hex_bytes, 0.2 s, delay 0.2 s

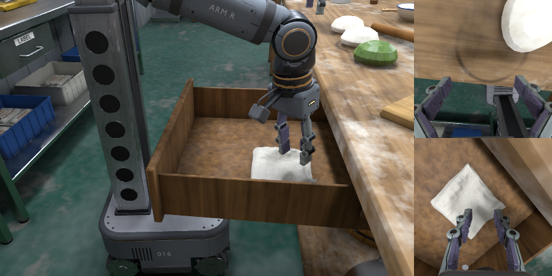R 164 361 511, 15 99 4, 60 -6 -80, 41. L 355 225 1127, 0 100 0, 1 0 -100, 106. Camera 1079, -1 54 84, 100 3 0

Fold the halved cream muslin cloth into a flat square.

82481F80C7AA83F9C5BC7800800800800800800000
